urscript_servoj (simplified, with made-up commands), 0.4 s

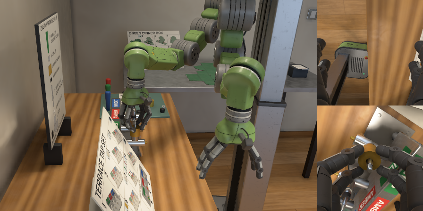R joints -58 50 4 50 133 130 151, 399 305 149, 1 0 -100, 77 64 1, 16, tips 20 -16 145, 18 16 146, -18 18 146, -18 -19 146. L joints 85 -21 85 51 115 154 -143, 115 596 188, 0 0 -100, 99 13 0, 126, tips 18 74 147, 18 -74 147, -18 -74 147, -18 74 147. Torso joints 756. Base. Camera 277 1280 648, 4 -92 -39, -100 -6 4
right: servoj([-1.0064, 0.8738, 0.0639, 0.8747, 2.3180, 2.2690, 2.6318])
right: rq_move(223)
right: set_thumb([0.020, -0.016, 0.145])
right: set_index([0.018, 0.016, 0.146])
right: set_middle([-0.018, 0.018, 0.146])
right: set_ring([-0.018, -0.019, 0.146])
left: servoj([1.4862, -0.3734, 1.4875, 0.8977, 2.0046, 2.6868, -2.4913])
left: rq_move(0)
left: set_thumb([0.018, 0.074, 0.147])
left: set_index([0.018, -0.074, 0.147])
left: set_middle([-0.018, -0.074, 0.147])
left: set_ring([-0.018, 0.074, 0.147])
set_torso([0.756])
set_base([0.000, 0.000, 0.0000])

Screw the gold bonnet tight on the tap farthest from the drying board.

right: servoj([-1.0054, 0.8472, 0.1372, 0.8126, 2.3295, 2.2526, 1.7772])
right: rq_move(215)
right: set_thumb([0.019, -0.018, 0.144])
right: set_index([0.018, 0.018, 0.145])
right: set_middle([-0.018, 0.020, 0.145])
right: set_ring([-0.018, -0.019, 0.145])
set_base([0.000, 0.000, 0.0002])
